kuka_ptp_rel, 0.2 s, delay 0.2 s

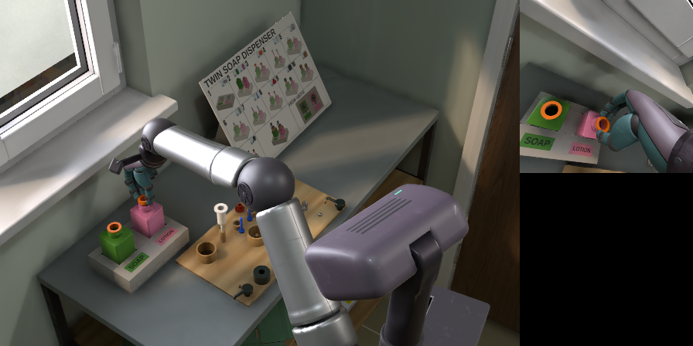R joints 34 46 12 61 -8 45 0, 664 -288 146, -13 7 -99, 91 -39 -15, 24, tips 14 25 124, 24 64 125, 7 64 125, -10 43 56, -22 41 51. Torso joints 606. Base. Camera -155 716 1354, 34 -66 -67, -89 -45 -1

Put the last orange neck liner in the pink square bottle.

PTP_REL {A1 0.10, A2 0.09, A3 0.06, A4 0.01, A5 0.06, A6 -0.43, A7 -0.08}
GRIP(9.3)
SET_thumb({thumb_x 1.0, thumb_y 0.1, thumb_z 0.9})
